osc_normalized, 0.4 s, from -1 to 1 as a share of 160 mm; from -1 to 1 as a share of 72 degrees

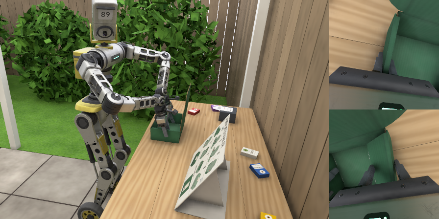R 468 -113 54, 25 16 -96, 8 -99 -14, 56. L 457 111 21, 44 2 -90, 5 -100 0, 9. Base. Camera 742 -1380 749, -21 90 -39, 97 25 5

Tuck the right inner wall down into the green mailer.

[0.024, -0.052, -0.088, -0.085, -0.144, -0.035, 0.24, 0.000, 0.000, 0.000, 0.000, 0.000, 0.000, 0.84, 0.000, 0.000, 0.000]
